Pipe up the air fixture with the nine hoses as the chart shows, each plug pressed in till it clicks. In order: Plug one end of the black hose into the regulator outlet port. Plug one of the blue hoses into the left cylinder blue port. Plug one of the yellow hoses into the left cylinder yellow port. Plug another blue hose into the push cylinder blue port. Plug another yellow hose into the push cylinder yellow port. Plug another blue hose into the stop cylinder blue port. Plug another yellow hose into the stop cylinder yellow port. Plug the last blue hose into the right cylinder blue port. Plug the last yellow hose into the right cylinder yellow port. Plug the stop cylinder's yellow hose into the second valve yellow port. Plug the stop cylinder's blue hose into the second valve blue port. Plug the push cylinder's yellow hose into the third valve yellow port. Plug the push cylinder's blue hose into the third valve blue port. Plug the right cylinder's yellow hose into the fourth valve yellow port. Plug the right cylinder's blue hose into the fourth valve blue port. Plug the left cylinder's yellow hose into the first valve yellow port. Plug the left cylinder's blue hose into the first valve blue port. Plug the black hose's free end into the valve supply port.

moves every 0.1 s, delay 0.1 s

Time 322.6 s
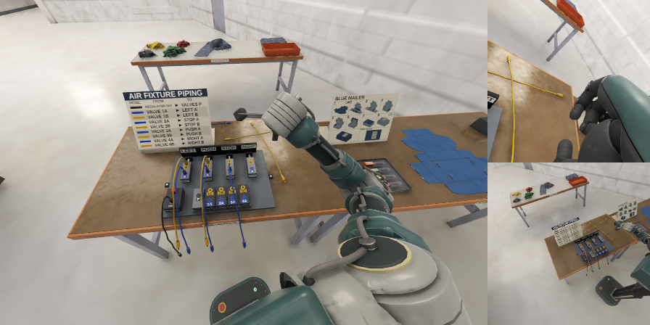C551 R526590358512597523517475595014t517526606i517568607m507543574r491540566l479539559e584597305 E477550

B504527500
B502515499
B502507498
B506508495
B512516489
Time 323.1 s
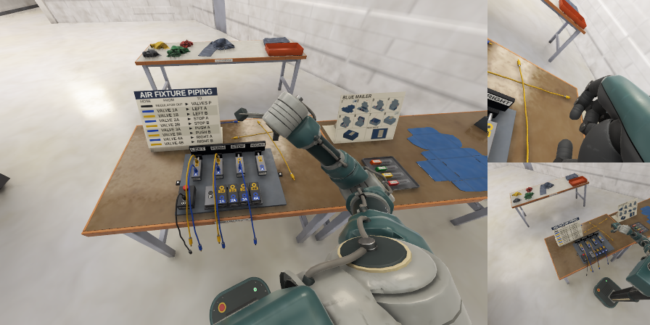C551 R526590359511597523517475595014t517526606i517568607m507543574r491540566l479539559e581597304 E477550

R494499498500500499500 B520527482
B527537476
B532545471
R498500500 B536549468
B538552465
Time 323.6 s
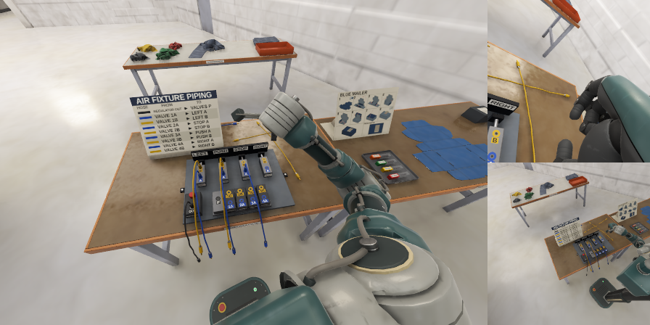C551 R525590358512596524517475595014t517526606i517568607m507543574r491540566l479539559e581597306 E477550

B539552464
B538552465
B537549467
B533545470
B529538474
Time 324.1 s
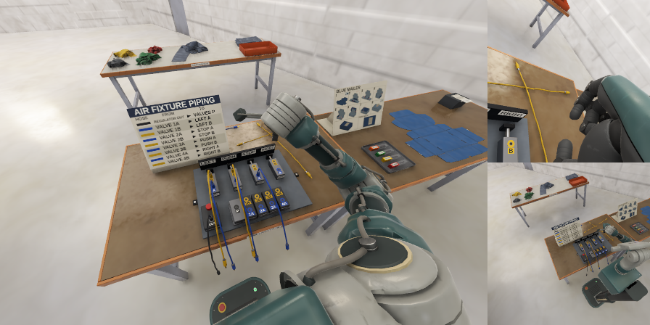C551 R526590358512596523517475595014t517526606i517568607m507543574r491540566l479539559e583597305 E477550

B523531479
B516523484
B509513491
hold
hold
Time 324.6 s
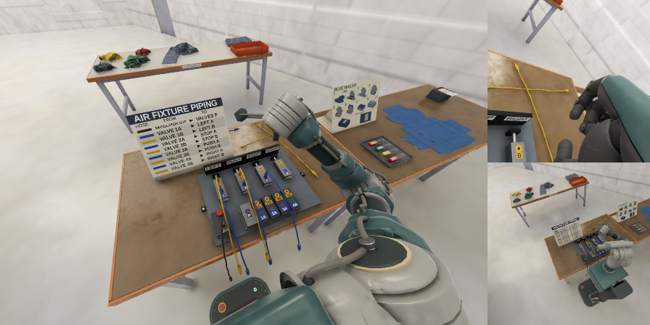C551 R527590358512596523517475595014t517526606i517568607m507543574r491540566l479539559e583597304 E477550

hold
hold
hold
hold
hold
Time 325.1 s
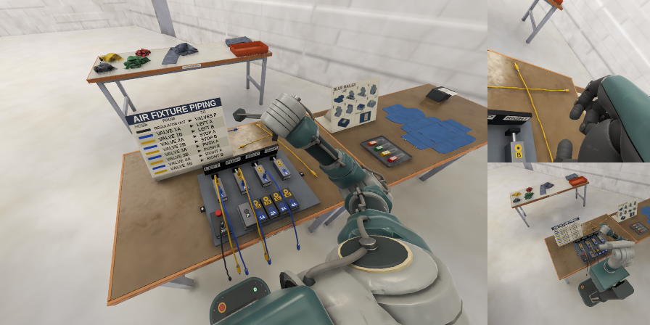C551 R525590358512597523517475595014t517526606i517568607m507543574r491540566l479539559e580597304 E477550

hold
R516509507499502501500
R531518517498505502500
R539522520497506502500
R538522520497505502500
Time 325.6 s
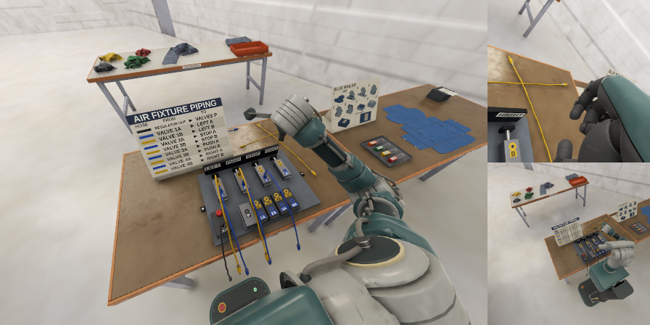C551 R534595363511597520522478595014t517526606i517568607m507543574r491540566l479539559e586598300 E477550

R537522520497505502500
R537521520497505501500
R537521520498506501500
R537521520498506502500e511497488
R538522520498506502500
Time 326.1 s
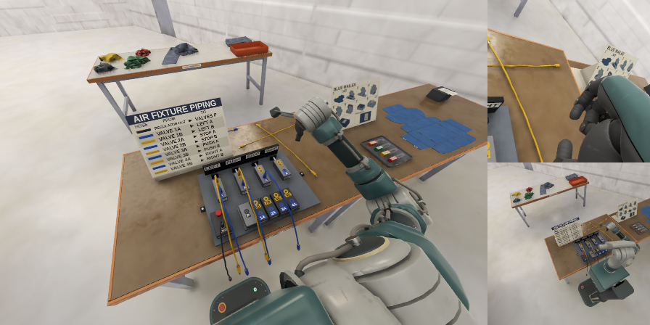C551 R554608375509599513532485594014t517526606i517568607m507543574r491540566l479539559e594597290 E477550

R538521520498505502500
R537522520497505502500
R537522520497506501500
R536523519497506501500
R535525516496507500500
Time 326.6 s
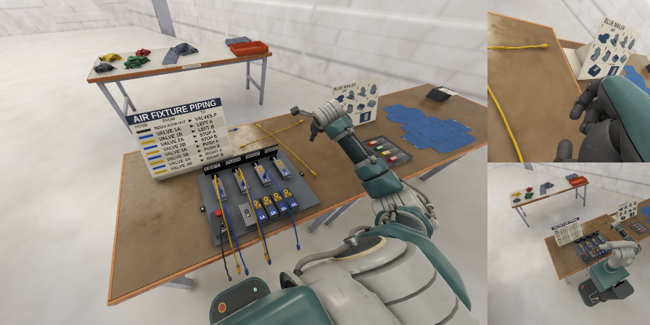C551 R575620387507600506542492590014t517526606i517568607m507543574r491540566l479539559e596596288 E477550

R529528507495509497500
R521531497493511494500
R512530488492512492500
R504529482491512491500
R501528480491511491500
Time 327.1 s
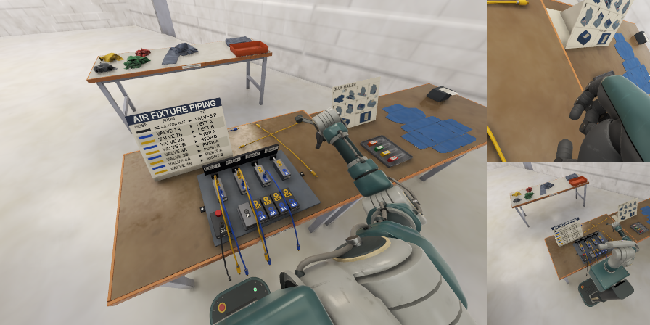C551 R588636387515598491558499582014t517526606i517568607m507543574r491540566l479539559e592598291 E477550

R501527480491511491500
R501527480490511490500
R501528481490511490500
R502528484490510490500
R502528487489509490500
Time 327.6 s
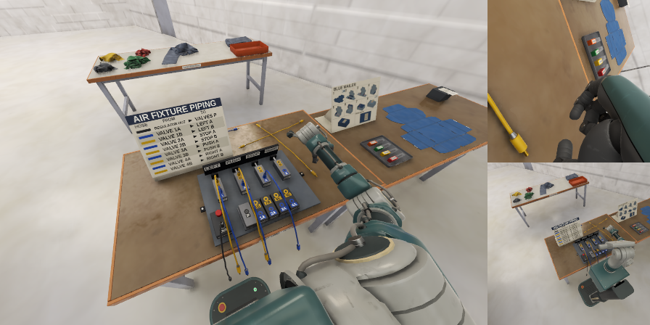C551 R589652376528591470573500568014t517526606i517568607m507543574r491540566l479539559e585604294 E477550

R503528491488509490500
R502526493489508491500
R501516495493504495500
R500505497498501498500
hold
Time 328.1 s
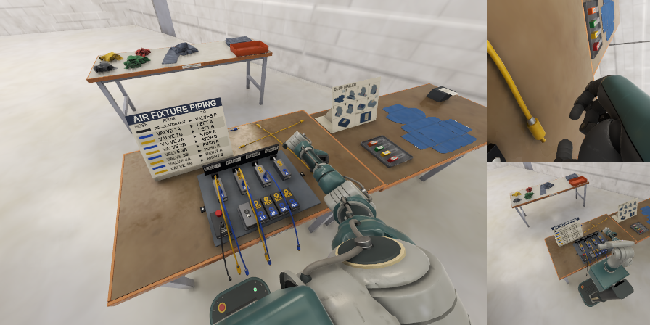C551 R591663372535580451581500559014t517526606i517568607m507543574r491540566l479539559e574607300 E477550

hold
hold
hold
R498503499496498496500
R497508499492497493500
R497515500491497492500
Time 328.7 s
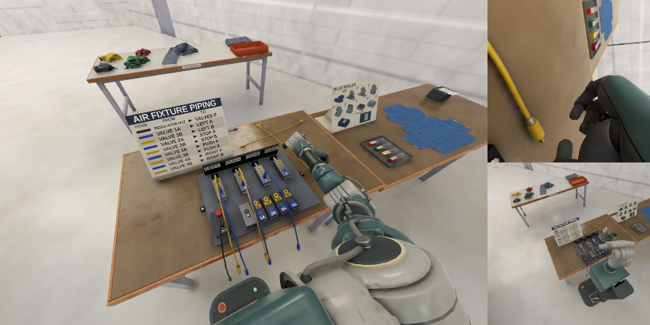C551 R591664372538578450580499559014t517526606i517568607m507543574r491540566l479539559e572607302 E477550

R498518499493497493500
R498512498496498495500
R499503498499499498500
hold
hold
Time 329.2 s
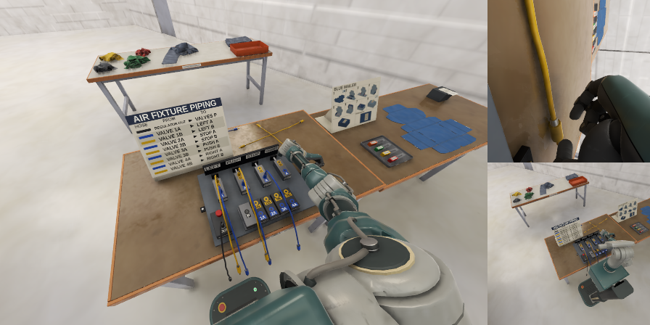C551 R591670372547568444578498563014t517526606i517568607m507543574r491540566l479539559e563608306 E477550

hold
R499506499
R499512498501500500500
R499512498
R500508498
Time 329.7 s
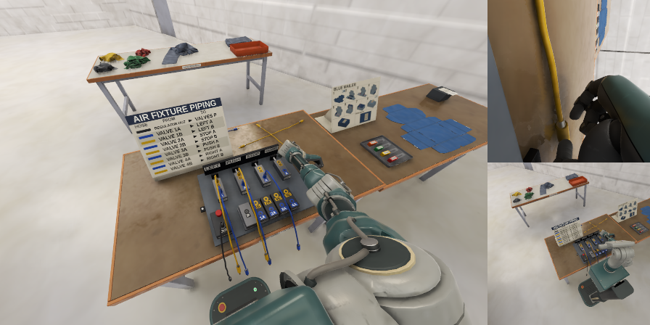C551 R591673372547568444578498563014t517526606i517568607m507543574r491540566l479539559e561608306 E477550

hold
Rt501499501
hold
Rt502499502
Rt502502501i500498500
R500503497499500500500t502504501i501496501
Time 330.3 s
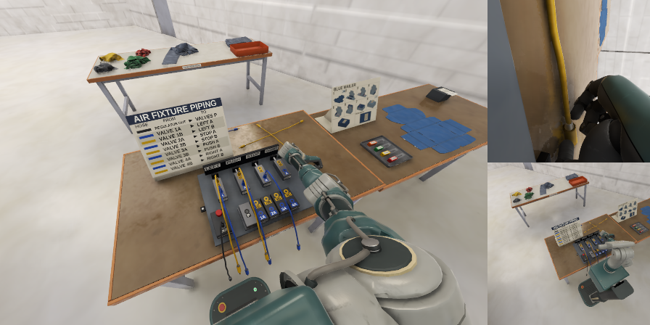C551 R591674373547569445578497563014t516526606i517568607m507543574r491540566l479539559e560608308 E477550

R500503497
R499503497i501495501
Rt501502500i500495500
Rt501502500
Rt502502500i501495500
